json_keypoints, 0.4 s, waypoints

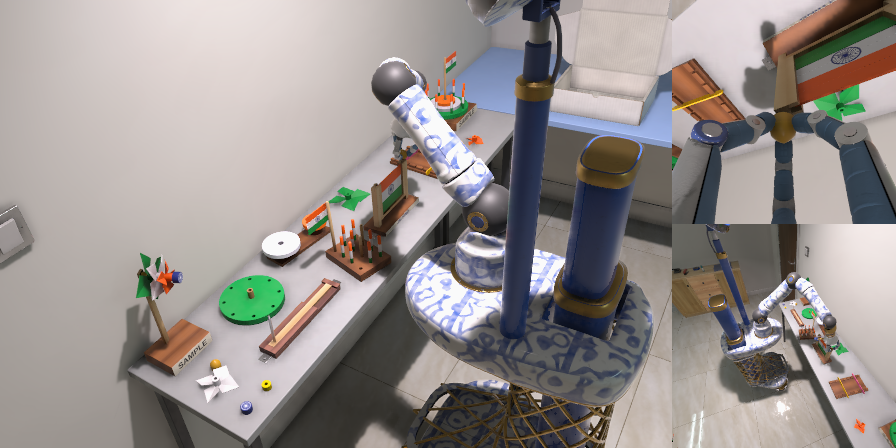R 470 -356 180, 24 -14 -96, 83 54 13, 18, tips 0 -17 145, 14 9 146, -15 8 146. Base. Camera -331 1031 1106, 50 -64 -59, -83 -55 -11
{"arm": {"points": [441.2, -339.7, 295.2, 454.2, -366.5, 177.5, 485.7, -346.1, 182.4], "thumb": [0.0, -17.4, 145.4], "index": [13.7, 8.9, 145.6], "middle": [-14.9, 8.3, 145.9]}, "base": [0.0, 0.0, 0.000]}

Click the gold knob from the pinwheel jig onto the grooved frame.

{"arm": {"points": [441.0, -339.9, 290.1, 453.8, -366.8, 172.3, 485.6, -346.3, 177.3], "thumb": [0.0, 8.6, 129.4], "index": [-18.9, -8.6, 118.7], "middle": [18.4, -11.8, 117.4]}}
